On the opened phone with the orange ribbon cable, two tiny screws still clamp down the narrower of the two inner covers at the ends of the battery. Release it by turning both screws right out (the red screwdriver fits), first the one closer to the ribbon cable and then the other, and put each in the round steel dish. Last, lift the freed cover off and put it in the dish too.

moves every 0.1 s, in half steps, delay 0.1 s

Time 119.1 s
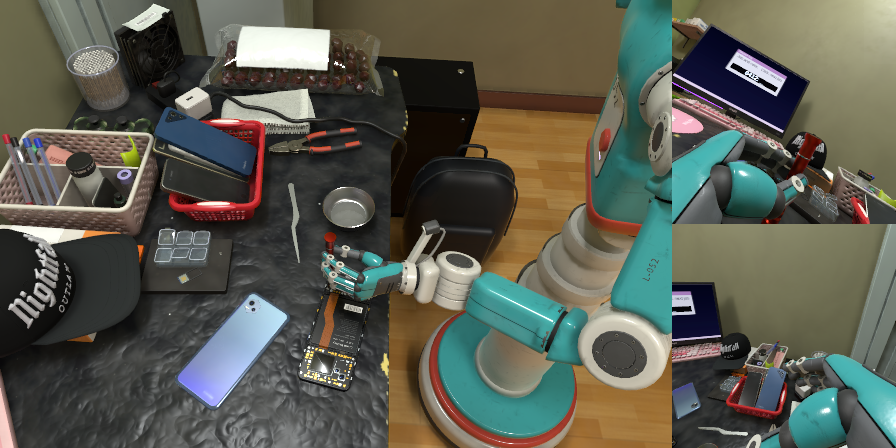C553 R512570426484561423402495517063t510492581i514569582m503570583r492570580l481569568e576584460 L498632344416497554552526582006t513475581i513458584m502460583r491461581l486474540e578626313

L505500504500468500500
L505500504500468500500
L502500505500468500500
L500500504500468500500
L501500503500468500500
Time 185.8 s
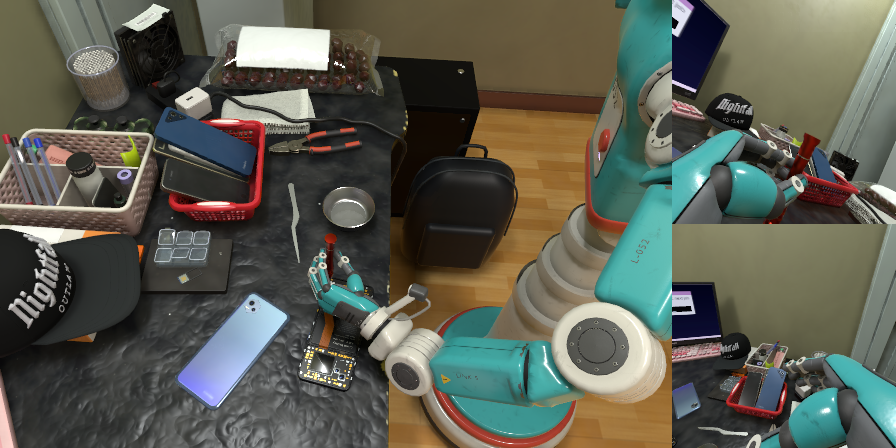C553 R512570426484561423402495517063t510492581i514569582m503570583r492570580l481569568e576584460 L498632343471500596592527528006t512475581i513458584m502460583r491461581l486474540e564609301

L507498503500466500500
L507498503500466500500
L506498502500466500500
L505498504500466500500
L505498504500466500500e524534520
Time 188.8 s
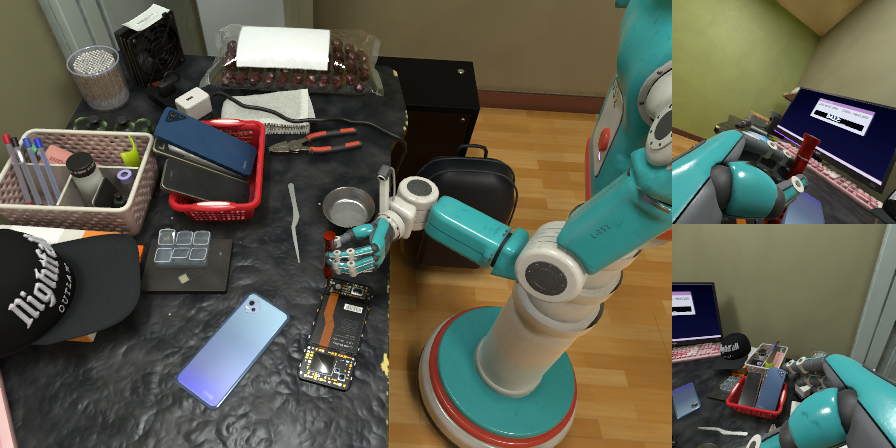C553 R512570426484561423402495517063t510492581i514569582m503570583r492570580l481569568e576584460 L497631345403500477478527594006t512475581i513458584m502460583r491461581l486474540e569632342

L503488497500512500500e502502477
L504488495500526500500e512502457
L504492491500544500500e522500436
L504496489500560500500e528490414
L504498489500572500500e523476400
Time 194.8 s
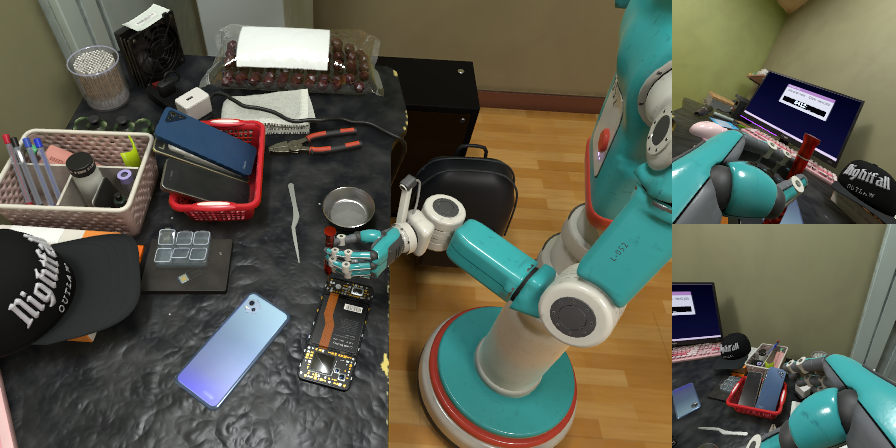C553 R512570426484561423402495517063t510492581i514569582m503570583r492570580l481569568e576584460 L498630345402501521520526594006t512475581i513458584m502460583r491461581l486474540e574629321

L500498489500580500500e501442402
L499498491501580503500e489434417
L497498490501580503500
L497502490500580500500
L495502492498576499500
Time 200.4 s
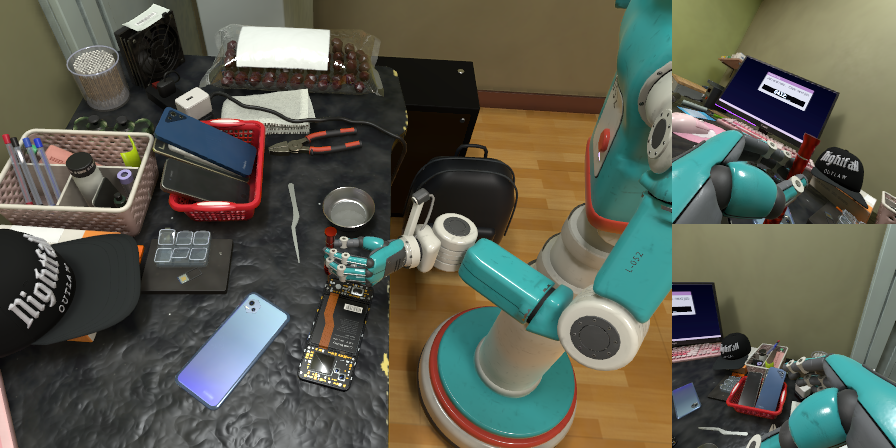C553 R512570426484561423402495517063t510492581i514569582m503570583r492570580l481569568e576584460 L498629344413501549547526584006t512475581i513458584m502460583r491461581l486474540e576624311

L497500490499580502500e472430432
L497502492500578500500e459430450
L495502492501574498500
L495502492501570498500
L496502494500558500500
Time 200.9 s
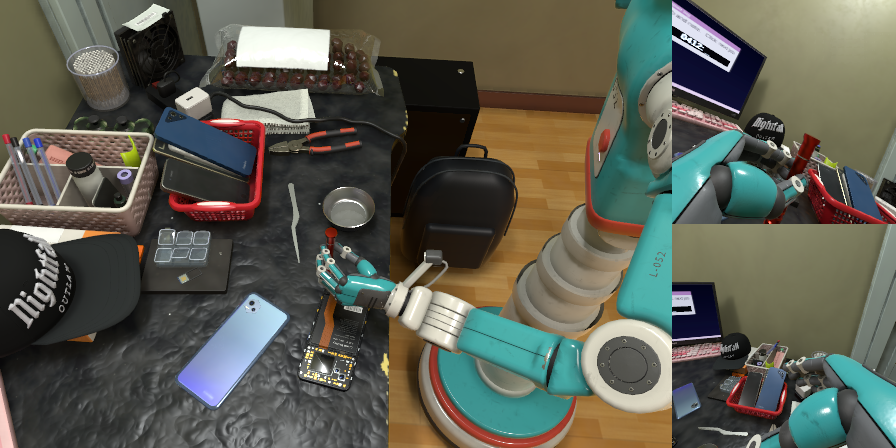C553 R512570426484561423402495517063t510492581i514569582m503570583r492570580l481569568e576584460 L497630343458501591588527540006t512475581i513458584m502460583r491461581l486474540e566608299

L501504498501542498500
L504506501501524498500
L503506503
L503504503
L504504501
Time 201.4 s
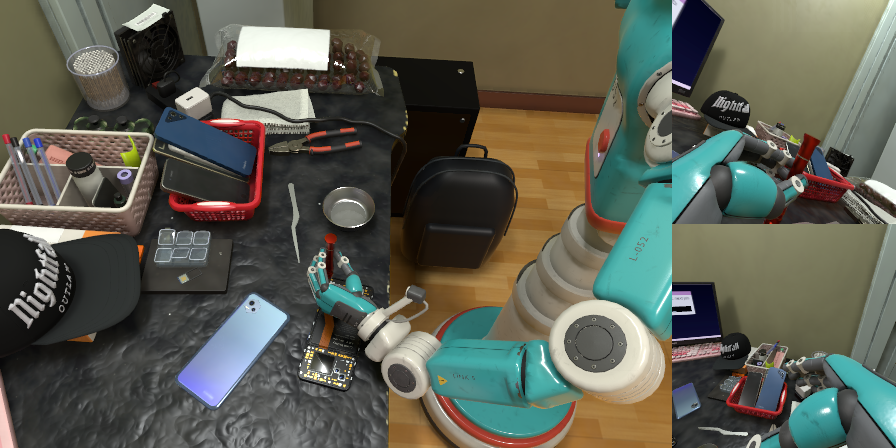C553 R512570426484561423402495517063t510492581i514569582m503570583r492570580l481569568e576584460 L497632343483501599595526516006t512475581i513458584m502460583r491461581l486474540e561607302

hold
hold
hold
L503500503500486500500
L505500504498472499500
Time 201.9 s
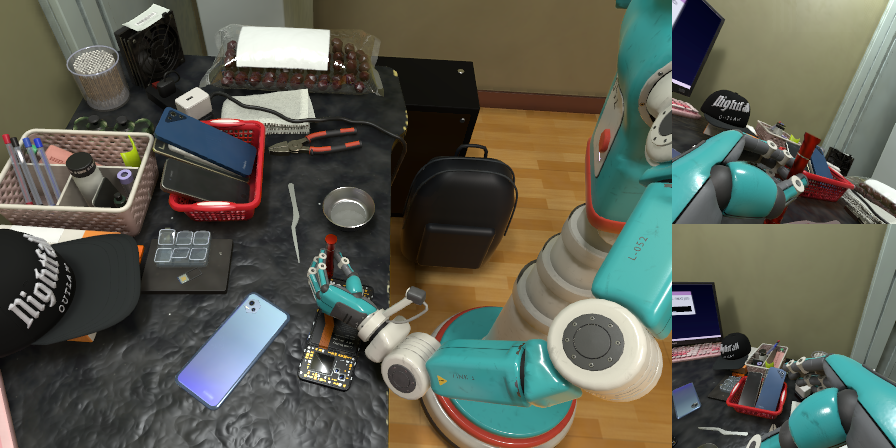C553 R512570426484561423402495517063t510492581i514569582m503570583r492570580l481569568e576584460 L497632343482501598595526517006t513475581i513458584m502460583r492461581l486474540e562608301

L509500504498466499500
L507500503500464500500
L507500505500464500500
L507500505500466500500
L505500504501466498500
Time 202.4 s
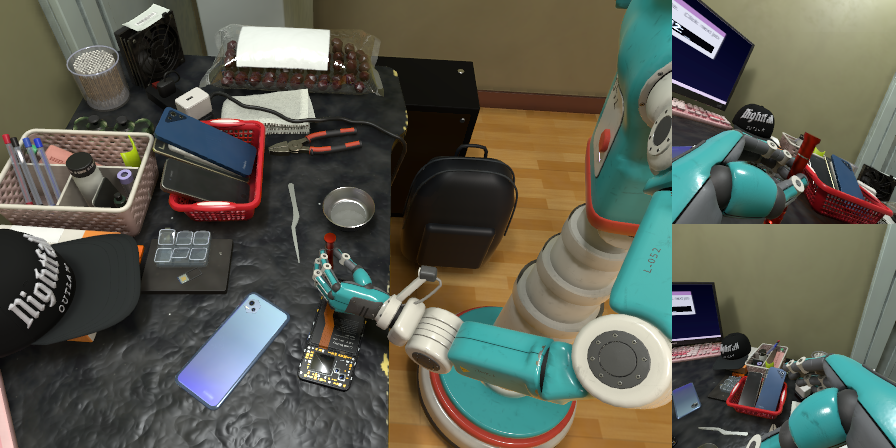C553 R512570426484561423402495517063t510492581i514569582m503570583r492570580l481569568e576584460 L498632344451501587584527547006t513475581i513458584m502460583r492461581l486474540e570612301

L506502502501464498500
L506500502500464500500
L505500504500466500500e520532527
L505500504500466500500
L505500504500466500500
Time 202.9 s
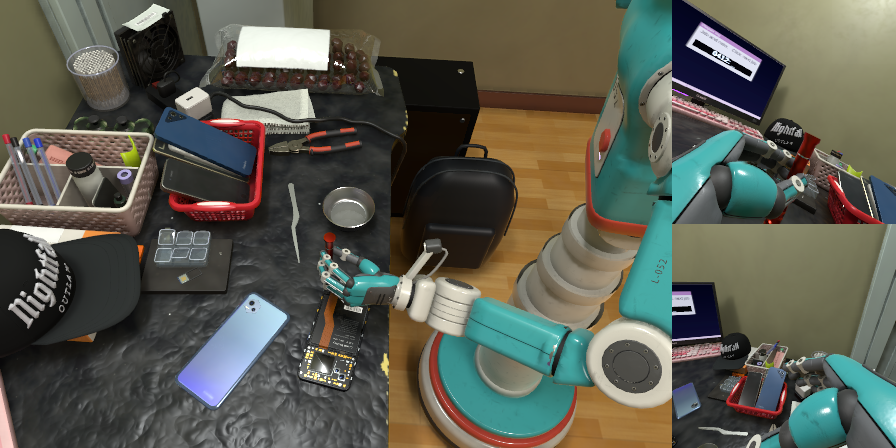C553 R512570426484561423402495517063t510492581i514569582m503570583r492570580l481569568e576584460 L498632344428501570568526569006t513475581i513458584m502460583r492461581l486474540e576621307

L505500504501464498500
L504500506501464498500
L504502506501466498500
L503500503500466500500
L503500503500466500500
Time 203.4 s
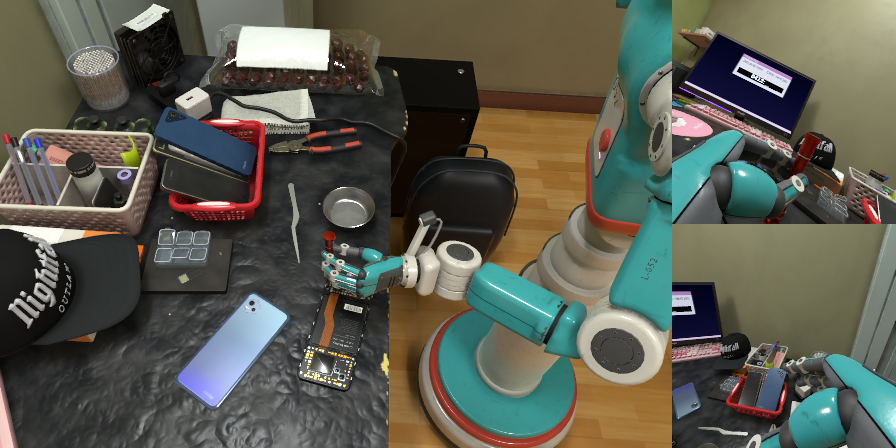C553 R512570426484561423402495517063t510492581i514569582m503570583r492570580l481569568e576584460 L498632345409502541540526588006t513475581i513458584m502460583r492461581l486474540e579629317

L503500503501464498500
L503500503501464498500
L501500503500466500500
L501502503500466500500
L501500503500464500500
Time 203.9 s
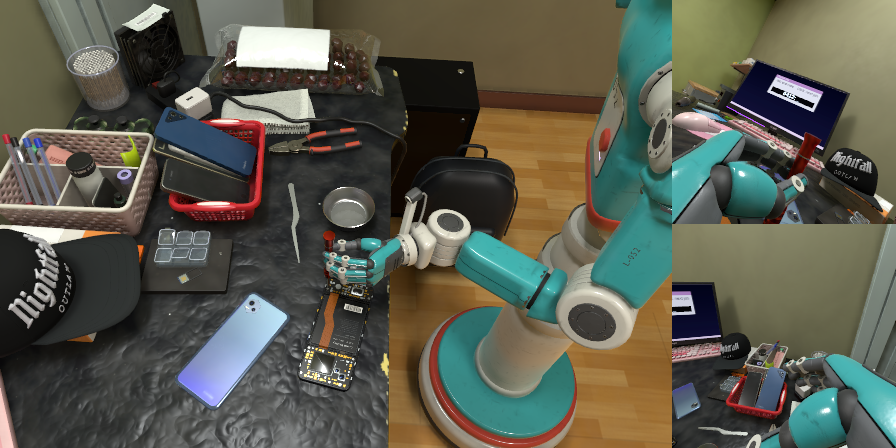C553 R512570426484561423402495517063t510492581i514569582m503570583r492570580l481569568e576584460 L497632345401502511511526596006t513475581i513458584m502460583r492461581l486474540e577633331

L501500503500464500500e471500542
L501500503501466498500e464496533
L499500502501466498500e462492533
L499500502502468501500
L502500501502480501500e474492522
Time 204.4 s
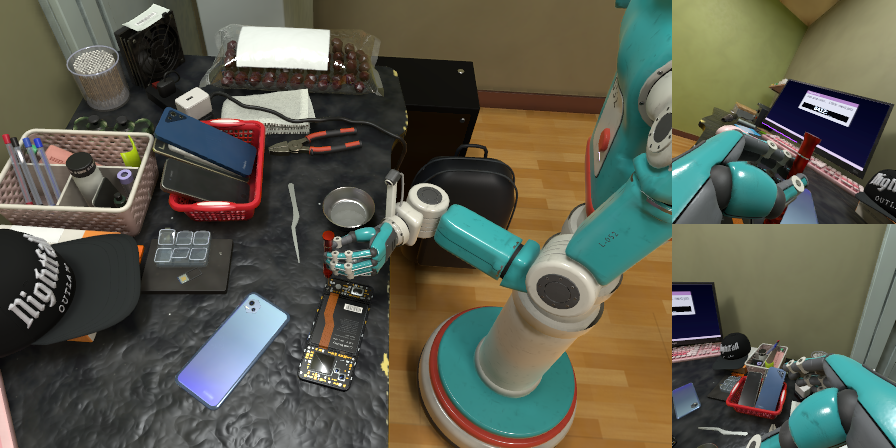C553 R512570426484561423402495517063t510492581i514569582m503570583r492570580l481569568e576584460 L497632345402502482484526595006t513475581i513458584m502460583r492461581l486474540e569632340

hold
hold
hold
L501494496500500500500
L502488494500502500500
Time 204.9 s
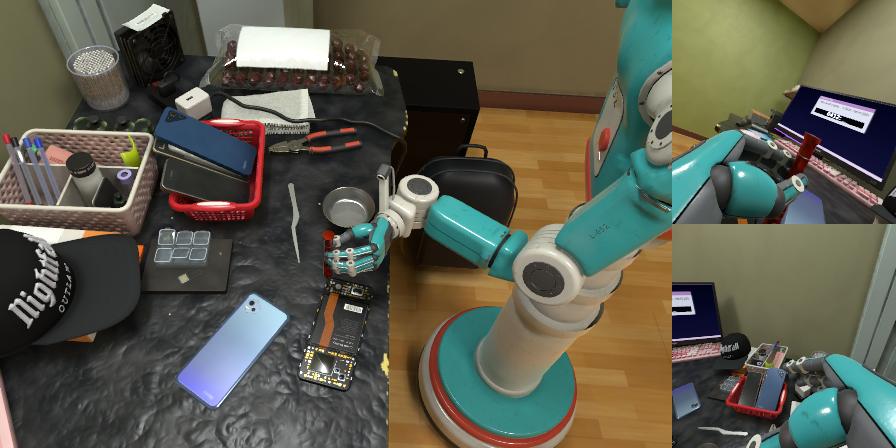C553 R512570426484561423402495517063t510492581i514569582m503570583r492570580l481569568e576584460 L497632345403502477478526594006t513475581i513458584m502460583r492461581l486474540e568632341

L504486495500512500500
L506488496500526500500
L505492493500544500500
L504496491500560500500
L504496489500572500500
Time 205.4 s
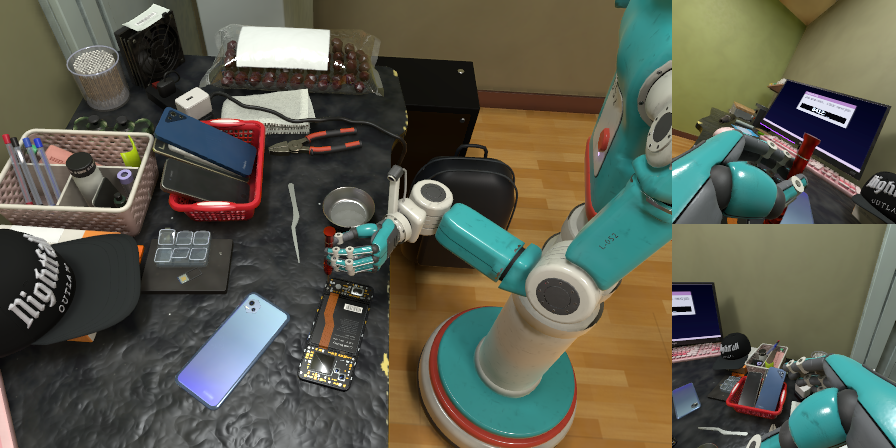C553 R512570426484561423402495517063t510492581i514569582m503570583r492570580l481569568e576584460 L497630345400502501501526596006t512475581i513458584m502460583r491461581l486474540e574631328

L502498488500576500500e512456391
L500498489500578500500
L498498489500580500500
L497498490501580503500
L497502492500580500500
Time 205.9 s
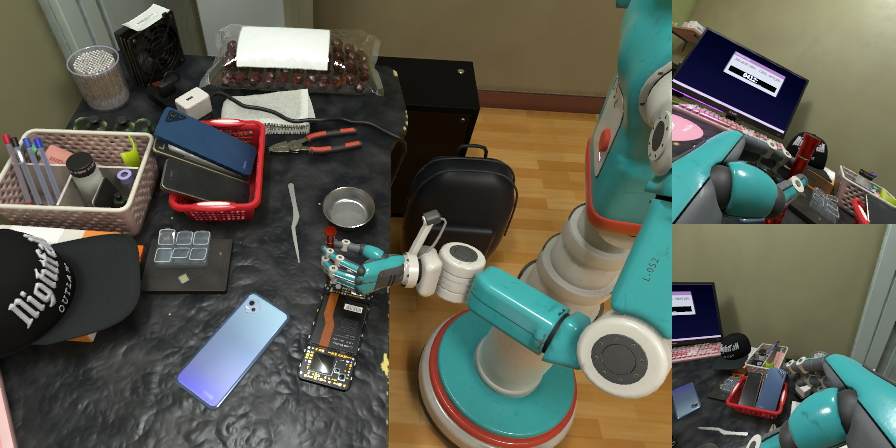C553 R512570426484561423402495517063t510492581i514569582m503570583r492570580l481569568e576584460 L498629344430501572569527567006t512475581i513458584m502460583r491461581l486474540e574617303

L497504492500576500500
L495504492501570498500
L498502495501556498500
L501504498501542498500
L502504501501524498500
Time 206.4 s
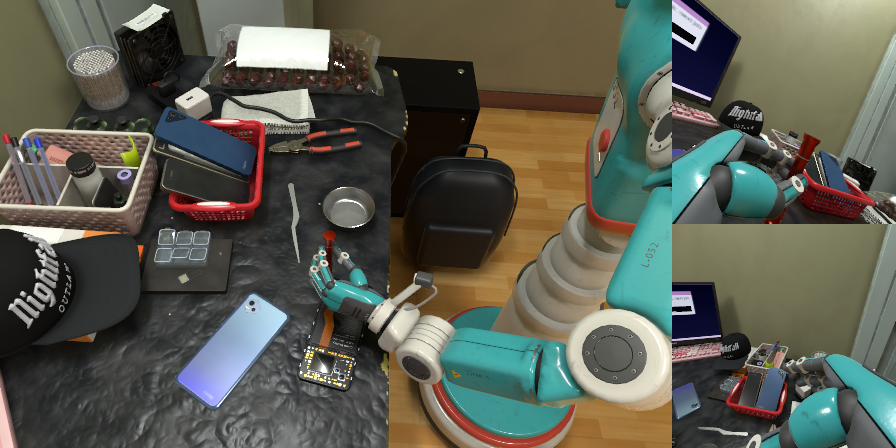C553 R512570426484561423402495517063t510492581i514569582m503570583r492570580l481569568e576584460 L497631343476502597594526522006t512475581i513458584m502460583r491461581l486474540e562607300

L503504503
L503506503
L504506501
L504502501
hold
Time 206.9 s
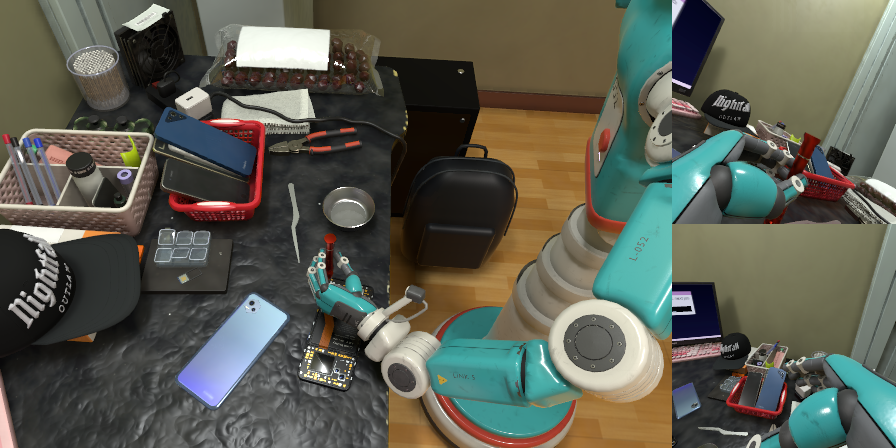C553 R512570426483561423402495517063t510492581i514569582m503570583r492570580l481569568e576584460 L498632343483502599595526516006t513475581i513458584m502460583r491461581l486474540e561607302

hold
L504500501500486500500
L506500502499472502500
L507500503500466500500
L507500505500464500500
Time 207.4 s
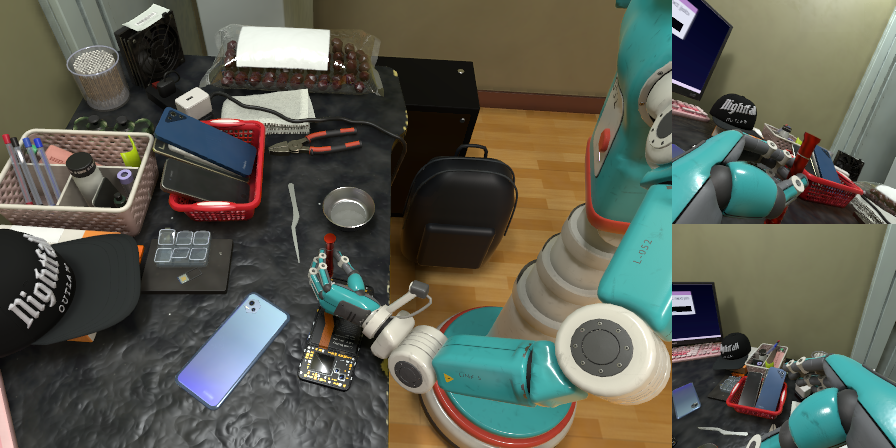C553 R512570426484561423402495517063t510492581i514569582m503570583r492570580l481569568e576584460 L497632343471502596592527528006t513475581i513458584m502460583r492461581l486474540e565609300

L507500505500464500500
L507500503500466500500
L506500502501466498500e525528512
L505500504501464498500
L505500504500466500500
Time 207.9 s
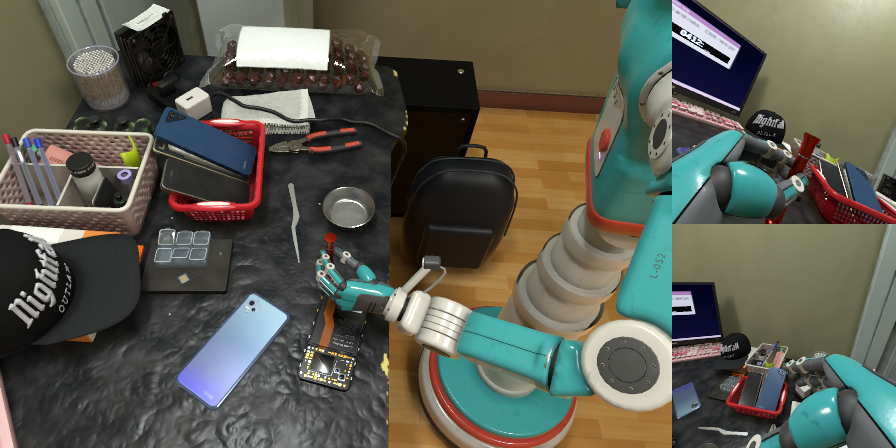C553 R512570426484561423402495517063t510492581i514569582m503570583r492570580l481569568e576584460 L498632344443501582579526555006t513475581i513458584m502460583r492461581l486474540e573616302

L505500504500466500500
L505500504500464500500
L505500504500464500500
L505500504501466498500
L505500504501466498500
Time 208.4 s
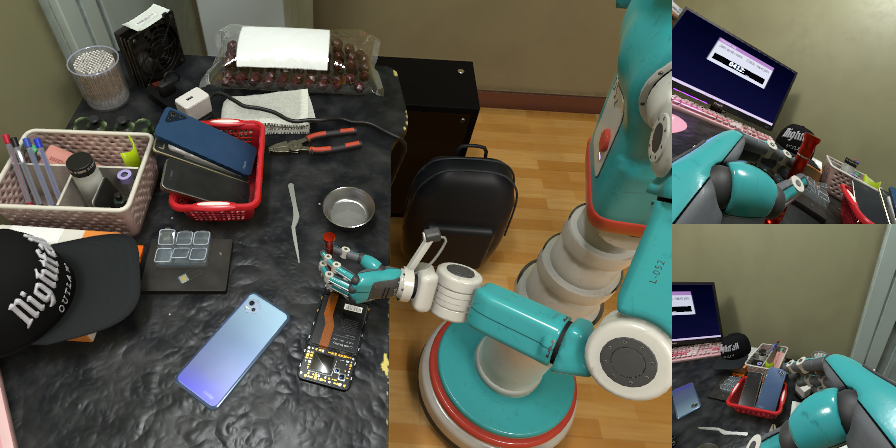C553 R512570426484561423402495517063t510492581i514569582m503570583r492570580l481569568e576584460 L498632344420501560558526577006t513475581i513458584m502460583r492461580l486474540e578625311

L503502503499464497500
L503502503501464498500
L503500503500466500500
L503500503500466500500
L503500503500464500500e487516546
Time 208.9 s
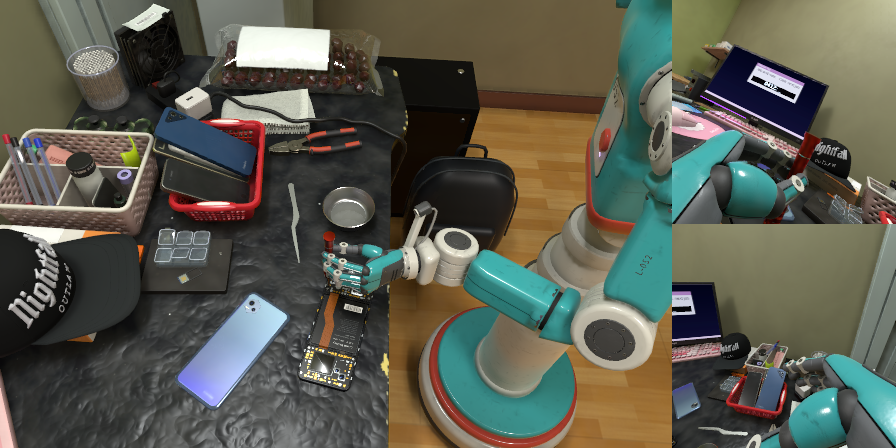C553 R512570426484561423402495517063t510492581i514569582m503570583r492570580l481569568e576584460 L498632345405502532532526591006t513475581i513458584m502460583r492461580l486474540e579631323

L503500503500464500500
L501500503500466500500
L501500503501466498500
L501500503501466498500e474500546
L501500503502466501500e466496538
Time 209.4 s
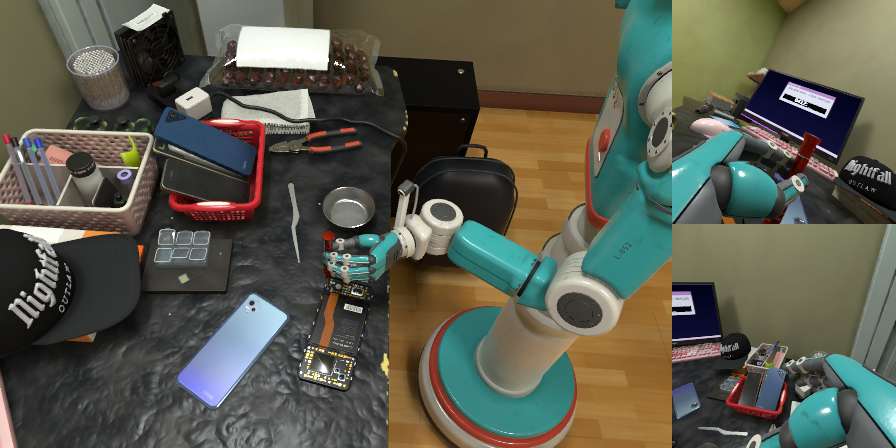C553 R512570426484561423402495517063t510492581i514569582m503570583r492570580l481569568e576584460 L497632345400502501502527596006t513475581i513458584m502460583r492461580l486474540e575633335

L499500502502466501500e462492537
L499500502500468500500e462490533
L502500501500480500500
L503500499500492500500
hold
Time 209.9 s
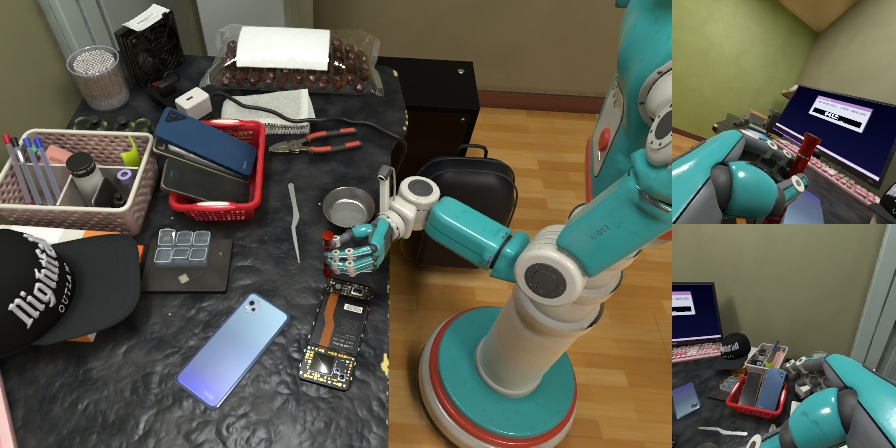C553 R512570427484561423402495517063t510492581i514569582m503570583r492570580l481569568e576584460 L497632345403501477478526594006t513475581i513458584m502460583r492461580l486474540e568632341

L501500496
hold
L501492496
L503484497
L503484497500512500500e502500477
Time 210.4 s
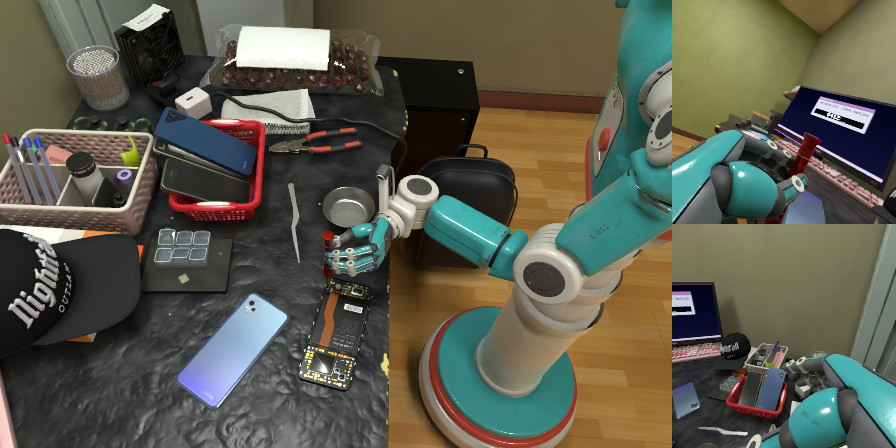C553 R512570426484561423402495517063t510492581i514569582m503570583r492570580l481569568e576584460 L497631345403502477478527594006t512475581i513458584m502460583r492461580l486474540e568632341

L504488495500528500500e511500455
L505492491500546500500e521498433
L508494490500560500500e528490414
L508496490500570500500e525474400
L506498489500576500500e515456394
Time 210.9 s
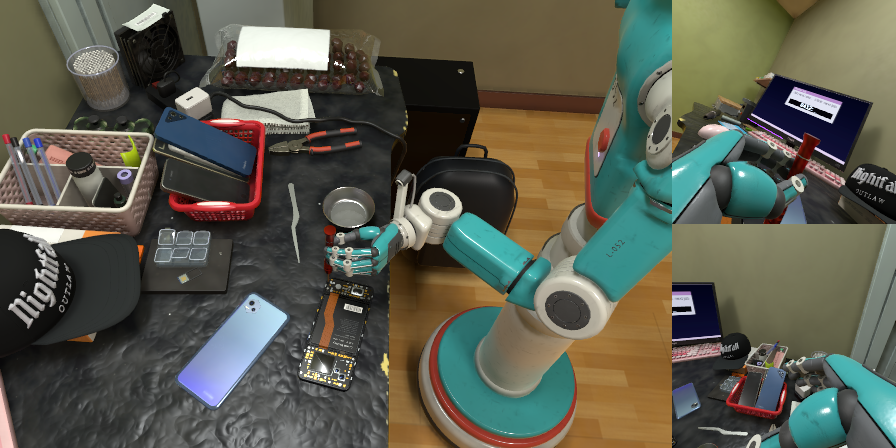C553 R512570426484561423402495517063t510492581i514569582m503570583r492570580l481569568e576584460 L498629345402502521521527594006t512475581i513458584m502460583r491461580l486474540e575629321

L502500490500580500500
L502500490502580501500
L501498492500580500500
L498500493500578500500
L497502492500576500500
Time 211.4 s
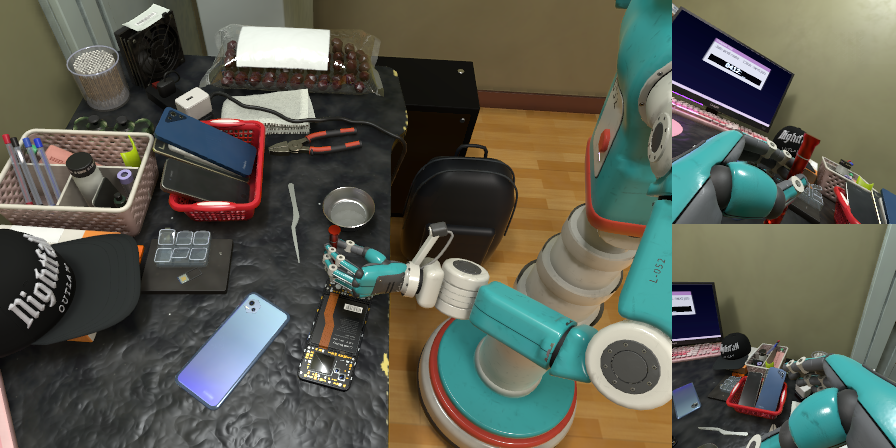C553 R512570426484561423402495517063t510492581i514569582m503570583r492570580l481569568e576584460 L499629344436501577574527561006t512475581i513458584m502460583r491461580l486474540e572613300

L497504492500570500500
L500504496501556498500
L501502498501542498500
L502500501501524498500
hold
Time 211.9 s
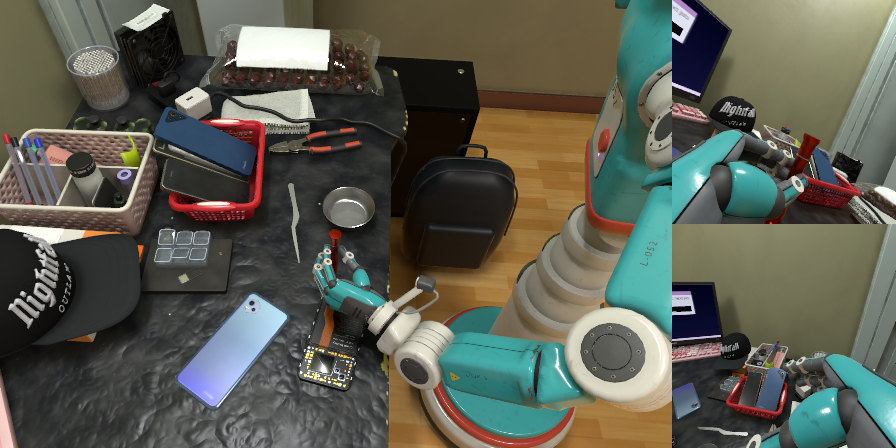C553 R512570426484561423402495517063t510492581i514569582m503570583r492570580l481569568e576584460 L499630343481502598595526517006t512475581i513458584m502460583r491461580l486474540e563606300

L506496502500502500500
hold
L504498501
hold
L497500501
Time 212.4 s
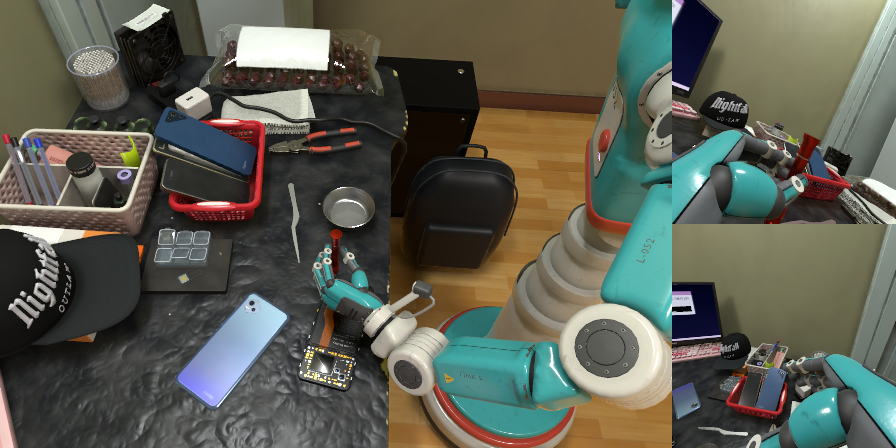C553 R512570426484561423402495517063t510492581i514569582m503570583r492570580l481569568e576584460 L499630343483502599595526515006t512475581i513458584m502460583r491461580l486474540e563606300

L494502500
L494504498
L498504499
L502504501
L502506501
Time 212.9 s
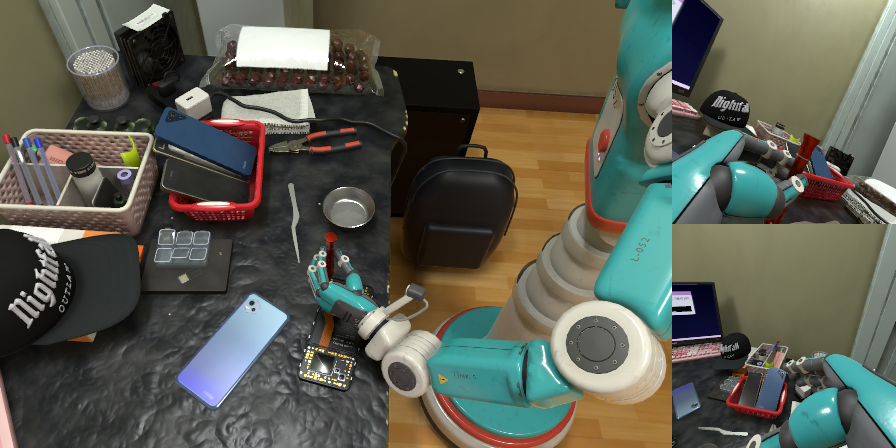C553 R512570426484561423402495517063t510492581i514569582m503570583r492570580l481569568e576584460 L497632343483502599595526515006t512475581i513458584m502460583r491461580l486474540e561607301

hold
hold
hold
L506500502499486502500
L507500503499470502500
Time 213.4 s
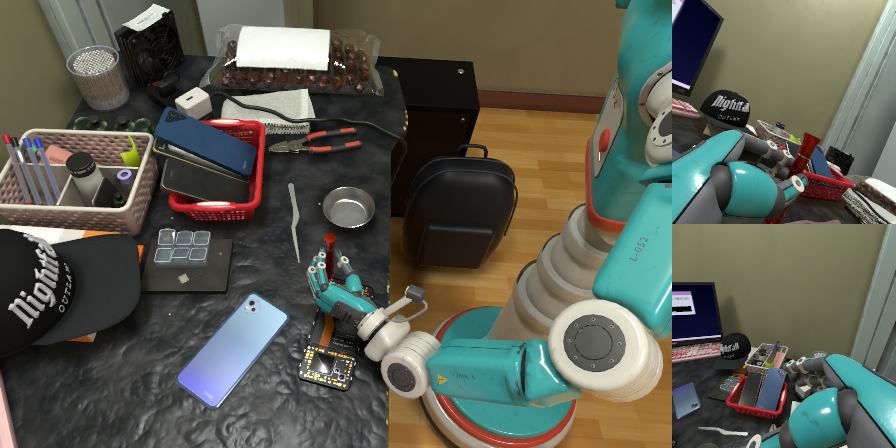C553 R512570426484561423402495517063t510492581i514569582m503570583r492570580l481569568e576584460 L497632343477502597594527522006t513475581i513458584m502460583r492461580l486474540e562608301

L508500501500466500500
L507500503500466500500
L507500505500466500500
L506500502500464500500e527526508
L506500502500464500500
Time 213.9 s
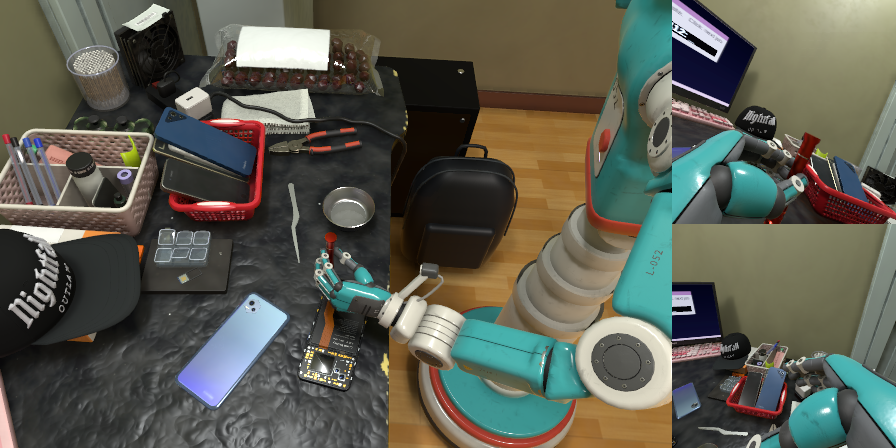C553 R512570426484561423402495517063t510492581i514569582m503570583r492570580l481569568e576584460 L498632343447501585582527550006t513475581i513458584m502460583r492461580l486474540e570613301

L505500504500466500500
L505500504501466498500
L505500504501466498500
L505500504498466499500
L505500504498464499500
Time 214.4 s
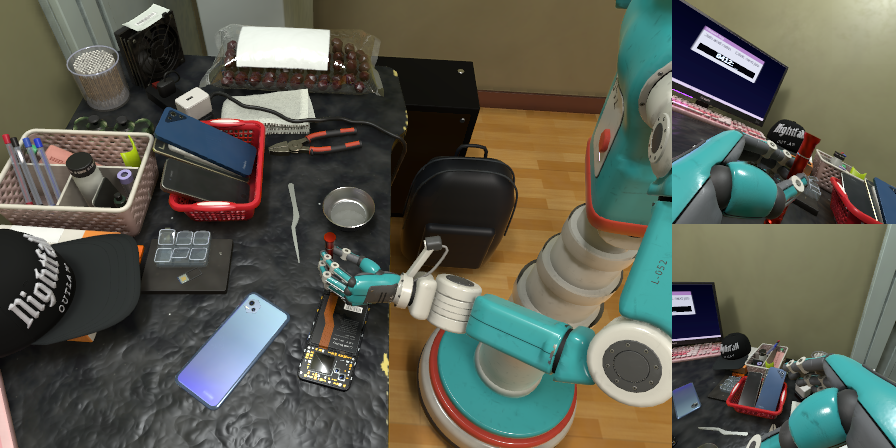C553 R512570426484561423402495517063t510492581i514569582m503570583r492570580l481569568e576584460 L498632344424502565563527573006t513475581i513458584m502460583r492461580l486474540e577622307

L505500504500464500500
L505500504500466500500
L503500503501466498500
L503500503501466498500
L502500505500466500500
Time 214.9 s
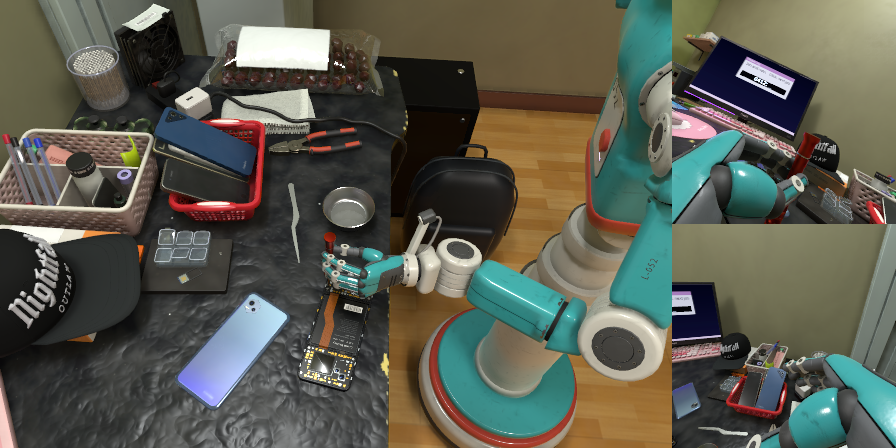C553 R512570426484561423402495517063t510492581i514569582m503570583r492570580l481569568e576584460 L498632344408502538538527589006t513475581i513458584m502460583r492461580l486474540e580629318

L502500505500464500500
L503500503500464500500
L503500503500466500500
L501500503500466500500
L501500503500464500500e476504546
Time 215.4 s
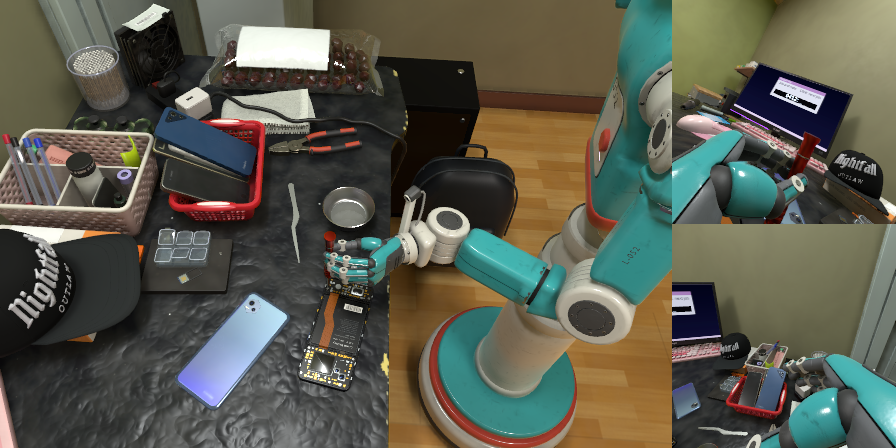C553 R512570426484561423402495517063t510492581i514569582m503570583r492570580l481569568e576584460 L498632345401502511511527596006t513475581i513458584m502460583r492461580l486474540e578633331

L501500503500464500500
L501500503500466500500e465496536
L501500503500466500500e460492532
L499500502500468500500
L500500500500480500500e474492522
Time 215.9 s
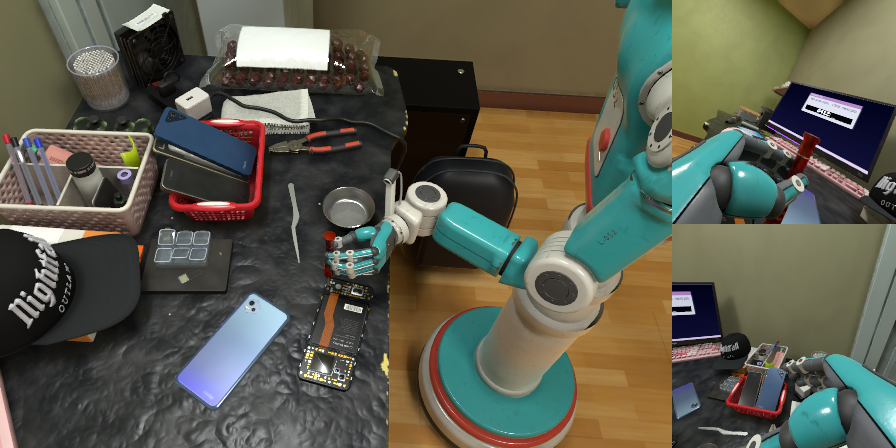C553 R512570426484561423402495517063t510492581i514569582m503570583r492570580l481569568e576584460 L497632345402502480481527594006t513475581i513458584m502460583r492461580l486474540e570632341

hold
hold
hold
L501492496
L501486496e493498491
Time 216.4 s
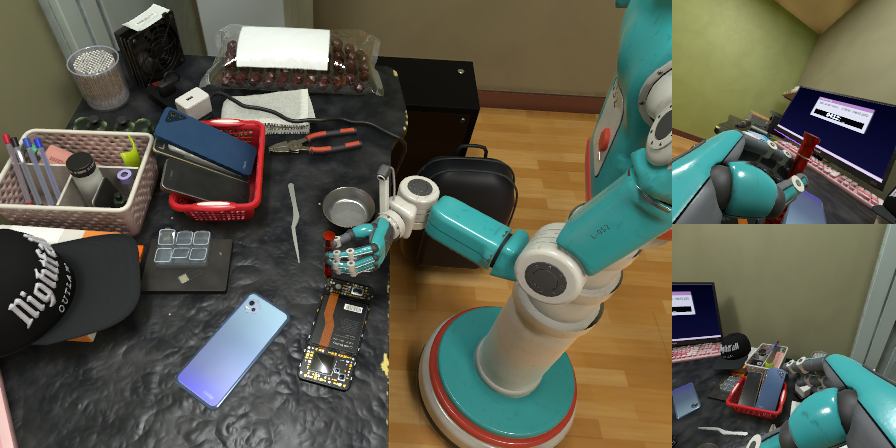C553 R512570426484561423402495517063t510492581i514569582m503570583r492570580l481569568e576584460 L497631345403502477478527594006t512475581i513458584m502460583r492461580l486474540e569632341

L503484497502512501500e500500477
L505486498502526501500e513502460
L507490494500544500500
L506494489500560500500
L506498489500572500500
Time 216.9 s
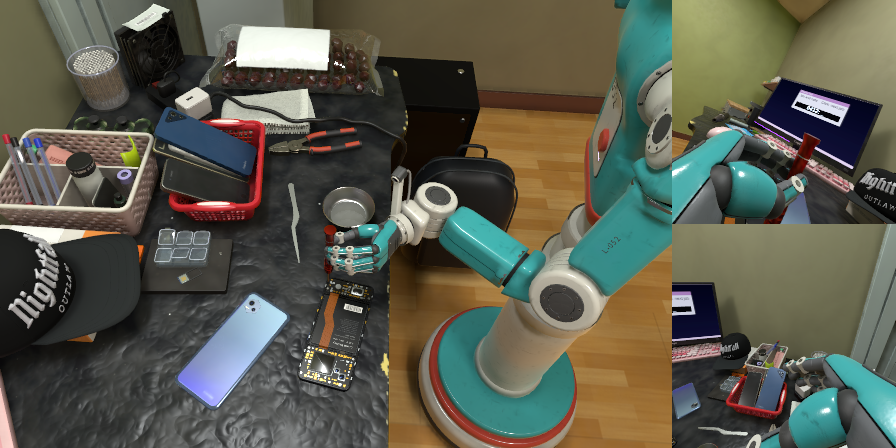C553 R512570426484561423402495517063t510492581i514569582m503570583r492570580l481569568e576584460 L498629345400502507507527596006t512475581i513458584m502460583r492461580l486474540e574631327

L506500489500578500500
L504500489500580500500
L502498490499580502500
L499498491499580502500e473428430
L498500493500578500500e459428450
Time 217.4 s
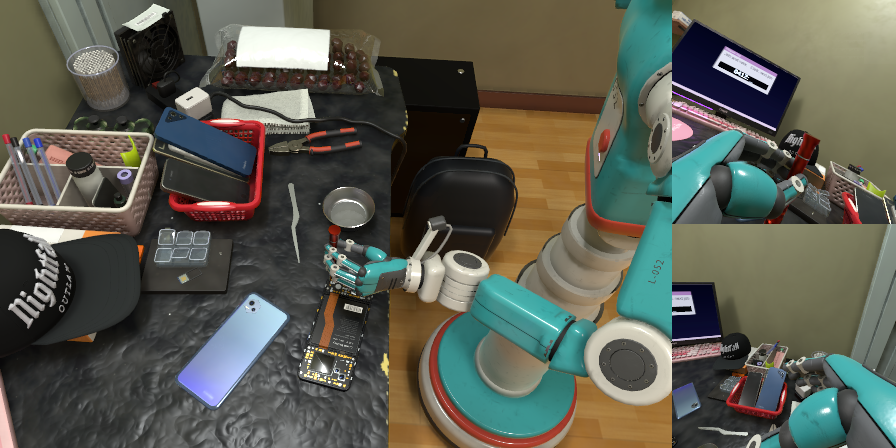C553 R512570426484561423402495517063t510492581i514569582m503570583r492570580l481569568e576584460 L499629344431501572569528566006t512475581i513458584m502460583r492461580l486474540e574616302

L497502492501574498500
L498504493501570498500
L500504496501558498500
L501502498501542498500
L502500501500524500500
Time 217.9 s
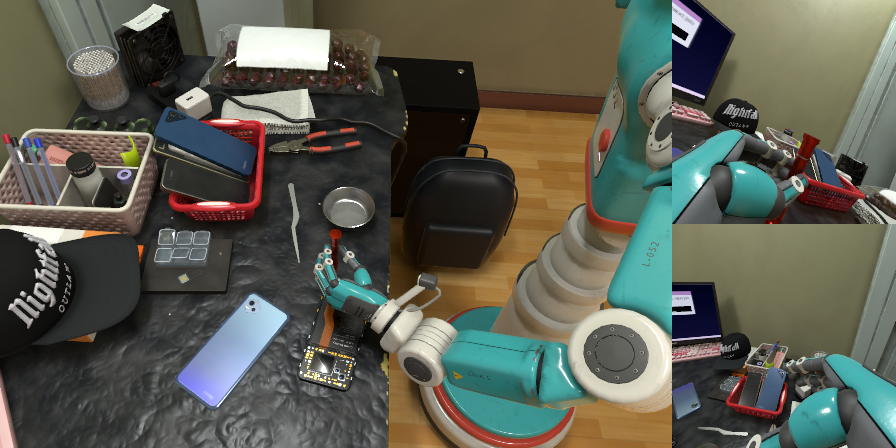C553 R512570426484561423402495517063t510492581i514569582m503570583r492570580l481569568e576584460 L499631343481502598595527517006t512475581i513458584m502460583r492461580l486474540e563606299

hold
hold
hold
L497500501
L494502500
L496502500
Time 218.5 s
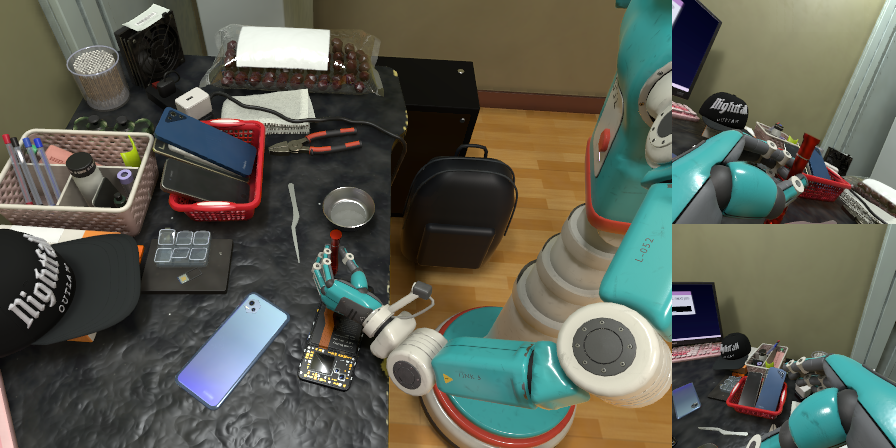C553 R512570426484561423402495517063t510492581i514569582m503570583r492570580l481569568e576584460 L498631343483502599595527515006t512475581i513458584m502460583r492461580l486474540e562606301

L500504500
L502506501
L502506501
hold
hold
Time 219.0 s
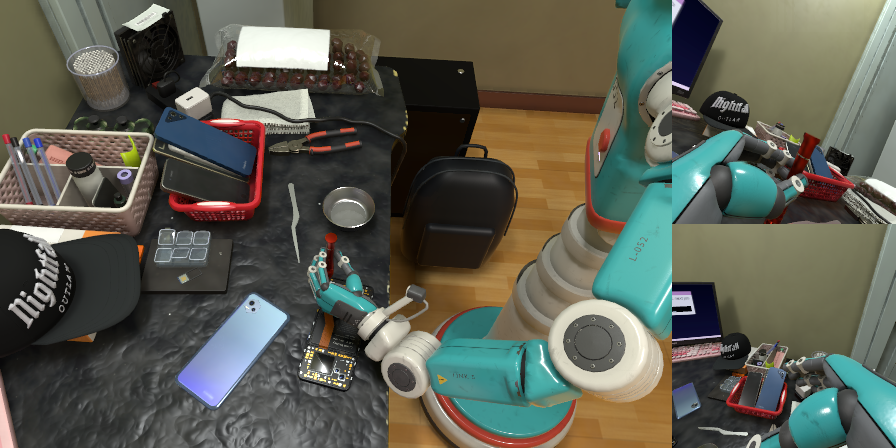C553 R512570426484561423402495517063t510492581i514569582m503570583r492570580l481569568e576584460 L498632343483502599595527515006t513475581i513458584m502460583r492461580l486474540e561608302

hold
L504500500500486500500
L506500500500472500500
L507500503498466499500
L507500503498464499500
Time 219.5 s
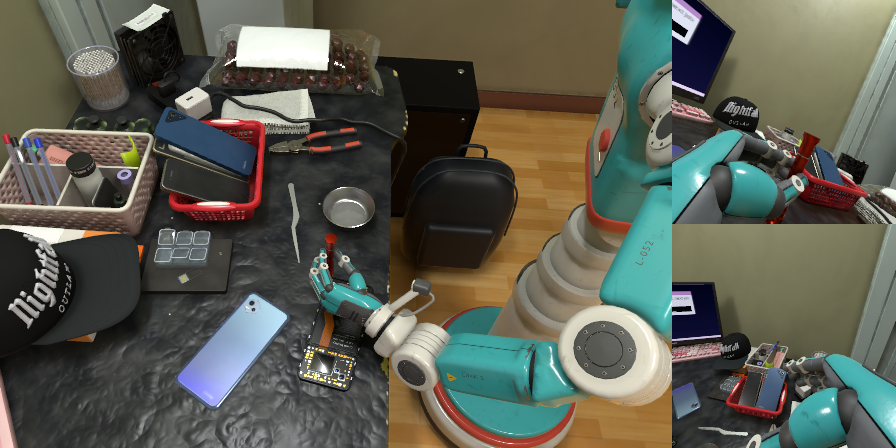C553 R512570426484561423402495517063t510492581i514569582m503570583r492570580l481569568e576584460 L498632343465502594590527533006t513475581i513458584m502460583r492461580l486474540e565609300

L507500503500464500500
L507500503501466498500
L505500504501466498500
L505500504500466500500
L505500504500464500500e525536524
